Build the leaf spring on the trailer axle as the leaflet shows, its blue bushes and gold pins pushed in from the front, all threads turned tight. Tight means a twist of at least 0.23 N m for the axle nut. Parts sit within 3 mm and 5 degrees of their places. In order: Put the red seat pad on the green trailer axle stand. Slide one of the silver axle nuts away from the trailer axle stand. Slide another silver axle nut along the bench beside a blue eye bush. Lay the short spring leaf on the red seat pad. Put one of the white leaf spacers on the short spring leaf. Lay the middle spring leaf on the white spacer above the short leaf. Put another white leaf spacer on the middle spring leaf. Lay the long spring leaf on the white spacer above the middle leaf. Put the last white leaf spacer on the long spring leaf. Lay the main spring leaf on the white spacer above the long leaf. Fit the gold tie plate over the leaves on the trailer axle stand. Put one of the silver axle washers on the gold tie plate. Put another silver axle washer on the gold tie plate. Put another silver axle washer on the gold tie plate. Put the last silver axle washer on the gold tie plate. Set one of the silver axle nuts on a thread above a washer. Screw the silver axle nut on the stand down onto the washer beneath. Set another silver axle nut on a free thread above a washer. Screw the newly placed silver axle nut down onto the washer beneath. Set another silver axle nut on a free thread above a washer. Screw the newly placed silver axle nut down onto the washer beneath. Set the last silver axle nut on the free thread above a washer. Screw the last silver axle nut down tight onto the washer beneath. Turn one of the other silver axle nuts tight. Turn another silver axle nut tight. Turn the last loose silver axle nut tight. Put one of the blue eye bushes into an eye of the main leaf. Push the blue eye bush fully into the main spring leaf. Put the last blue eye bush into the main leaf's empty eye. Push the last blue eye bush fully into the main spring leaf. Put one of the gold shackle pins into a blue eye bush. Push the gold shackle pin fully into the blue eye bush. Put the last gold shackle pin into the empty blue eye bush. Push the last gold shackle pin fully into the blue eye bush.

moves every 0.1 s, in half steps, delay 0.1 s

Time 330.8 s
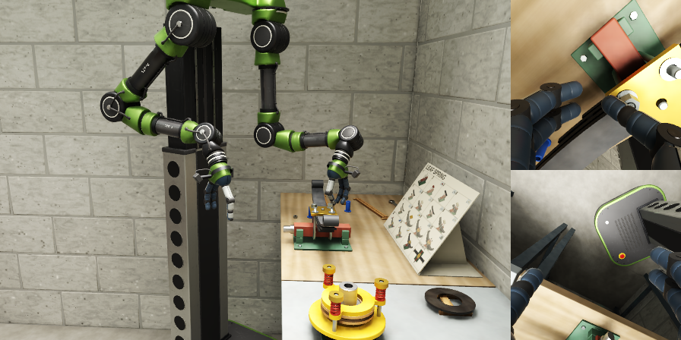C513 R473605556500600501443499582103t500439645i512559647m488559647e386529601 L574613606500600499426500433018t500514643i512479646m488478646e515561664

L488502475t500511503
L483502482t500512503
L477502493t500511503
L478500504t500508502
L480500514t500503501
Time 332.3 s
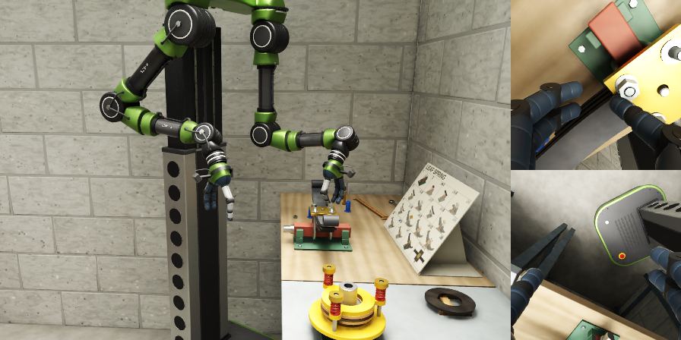C513 R473605556500600501443499582103t500439645i512559647m488559647e385529601 L571614609500600499426499433025t500520645i512479646m488478646e511561667

L517500475t500501500
L510500469t500504501
L503500468t500506502
L497502469t500509502
L488502475t500511503
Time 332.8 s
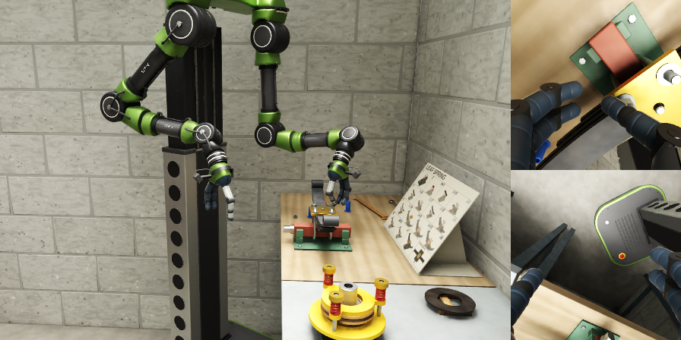C513 R473606555500600501443499582103t500439645i512559647m488559647e386529601 L575614605500600499426500433018t500514643i512479646m488478646e516561664

L483502482t500512503
L477502493t500511503
L478500504t500508502
L480500514
L485500520t500499500
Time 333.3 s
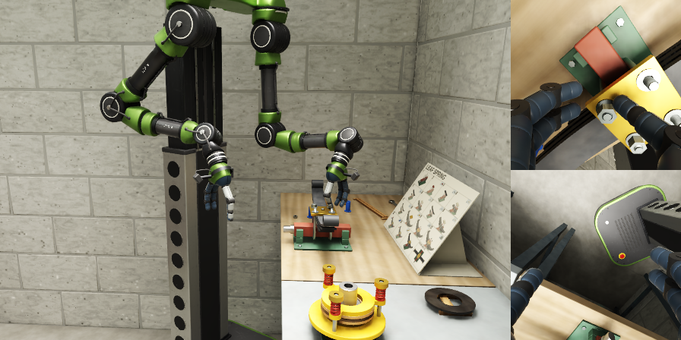C513 R473606555500600501443499582103t500439645i512559647m488559647e385529601 L572614601500600500426500433031t500526646i512479646m488478646e515561664

L490500527t500496499
L495500528t500495499
L501500530t500493499
L508500527t500492499
L514502522t500491498
